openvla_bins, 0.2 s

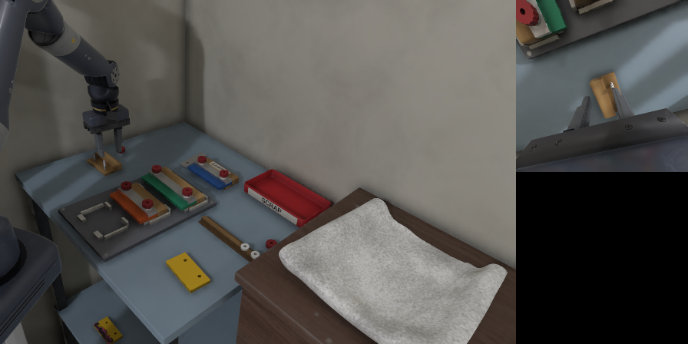R -420 -64 1125, -10 84 53, -70 31 -64, 41. Camera 652, 10 -84 -53

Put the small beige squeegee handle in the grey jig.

122 126 138 129 120 123 95
